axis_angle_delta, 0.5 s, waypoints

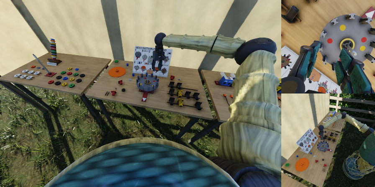R 836 -245 1024, 0 0 -100, -11 99 0, 44. Base. Head -7 48. Camera 128 -10 1493, 66 -9 -74, -13 -99 0

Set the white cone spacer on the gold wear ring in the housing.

position: 3.9 -19.3 -6.4; rotation: -0.01 0.00 -1.00 22.5
base: 0.0 0.0 0.0
